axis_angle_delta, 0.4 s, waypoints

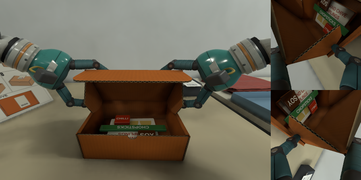R 478 -96 150, 44 65 -62, 30 54 79, 76, tips 0 -47 145, 12 46 146, -12 46 147. L 480 103 149, 37 -69 -62, -26 56 -78, 77, tips 0 47 145, 12 -47 146, -12 -46 146. Base. Head 0 24. Camera 200 0 275, 91 0 -41, 0 -100 0

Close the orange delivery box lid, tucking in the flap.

right position: -0.9 -0.1 -0.7; rotation: -0.02 -1.00 0.00 8.7; gripper: 7.6; thumb: 0.0 0.0 0.1; index: 0.0 0.1 0.0; middle: 0.0 0.0 0.0
left position: -0.7 0.4 -1.4; rotation: -0.03 -1.00 0.04 9.3; gripper: 7.4; thumb: 0.0 0.0 0.0; index: 0.0 0.3 0.1; middle: 0.0 0.0 0.1
base: 0.0 0.0 0.0
head: 0.0 0.1
